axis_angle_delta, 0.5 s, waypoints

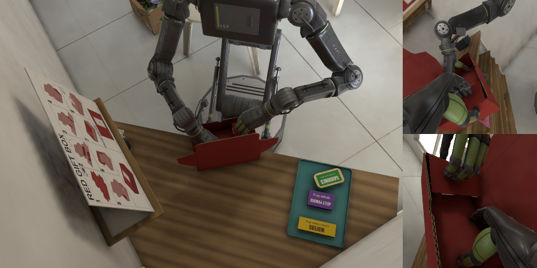R 489 -8 856, 2 1 -100, 34 94 1, 81, tips 12 -2 124, 21 94 126, 3 93 125, -13 94 122, -27 96 107. L 384 111 918, 6 -11 -99, -45 89 -12, 37, tips 18 -22 123, 21 -71 124, 4 -76 124, -12 -78 121, -28 -79 109. Base. Camera 1025 224 2315, -37 -19 -91, -25 96 -9

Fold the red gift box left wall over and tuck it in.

right position: -0.2 -0.1 -0.9; rotation: -0.23 0.92 0.31 0.9; gripper: 7.8; thumb: 0.2 0.3 0.1; index: 0.0 -0.1 0.0; middle: 0.1 0.1 0.1; ring: 0.0 0.0 0.0; little: 0.0 0.0 0.0
left position: 0.6 0.1 -2.4; rotation: 0.87 0.42 -0.26 12.5; gripper: 4.2; thumb: -0.2 0.4 0.1; index: 0.0 -0.5 0.1; middle: 0.0 0.0 0.1; ring: 0.0 0.2 0.0; little: 0.0 0.1 0.0
base: 0.0 0.0 0.0
